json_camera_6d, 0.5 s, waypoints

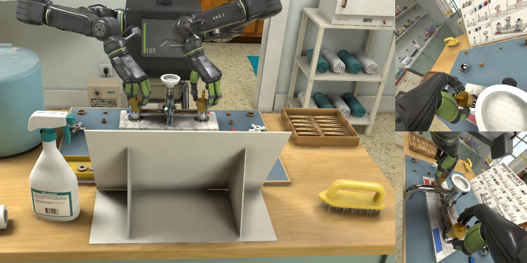R -186 -97 1419, -6 86 50, 76 36 -54, 39, tips 15 19 124, 24 73 125, 7 74 125, -10 40 66, -22 39 60. L 16 -95 1443, -7 86 50, -76 -37 53, 39, tips 15 -20 124, 24 -73 125, 7 -73 125, -10 -40 66, -21 -39 59. Base. Camera 744, 7 -86 -50
{"right": {"position": [-0.186, -0.097, 1.419], "rotation": [0.645, -0.351, 0.678, 0.762, 0.363, -0.537], "gripper": 0.039, "thumb": [0.015, 0.019, 0.124], "index": [0.024, 0.073, 0.125], "middle": [0.007, 0.074, 0.125], "ring": [-0.010, 0.040, 0.066], "little": [-0.022, 0.039, 0.060]}, "left": {"position": [0.016, -0.095, 1.443], "rotation": [-0.643, 0.346, -0.683, -0.763, -0.369, 0.531], "gripper": 0.039, "thumb": [0.015, -0.020, 0.124], "index": [0.024, -0.073, 0.125], "middle": [0.007, -0.073, 0.125], "ring": [-0.010, -0.040, 0.066], "little": [-0.021, -0.039, 0.059]}, "base": [0.000, 0.000, 0.000]}

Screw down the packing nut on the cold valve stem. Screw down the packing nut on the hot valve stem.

{"right": {"position": [-0.186, -0.097, 1.419], "rotation": [0.592, -0.376, 0.713, 0.804, 0.339, -0.489], "gripper": 0.020, "thumb": [0.015, 0.024, 0.124], "index": [0.024, 0.069, 0.125], "middle": [0.007, 0.068, 0.125], "ring": [-0.010, 0.040, 0.066], "little": [-0.021, 0.039, 0.060]}, "left": {"position": [0.016, -0.095, 1.442], "rotation": [-0.590, 0.371, -0.717, -0.805, -0.345, 0.483], "gripper": 0.020, "thumb": [0.015, -0.025, 0.124], "index": [0.024, -0.068, 0.125], "middle": [0.007, -0.069, 0.125], "ring": [-0.010, -0.041, 0.065], "little": [-0.021, -0.039, 0.058]}, "base": [0.000, 0.001, 0.000]}
